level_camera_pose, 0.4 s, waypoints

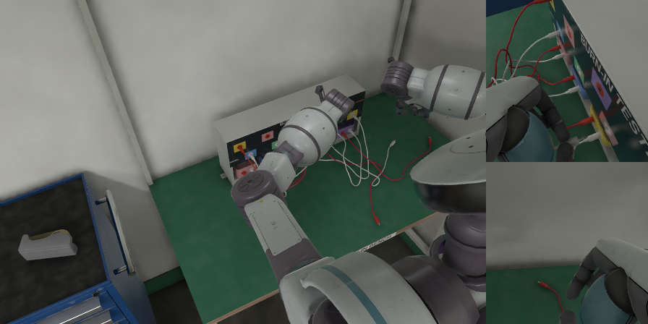R 511 980 1107, -6 95 30, 99 9 -8, 7, tips 24 39 133, 26 78 135, 9 54 93. L 171 1064 1066, 23 87 43, 83 -41 38, 0, tips 25 -45 133, 27 -69 135, 8 -56 78. Base. Camera 1190, -6 73 68, 100 8 0
R628745527494595530599509492007t500500500i500500500m500500500 L543766516523587543583459538000t500500500i500500500m500500500 B500500500

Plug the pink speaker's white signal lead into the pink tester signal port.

Rt500500499i499500500 L541767521523587544582459539000t501494497i501506496
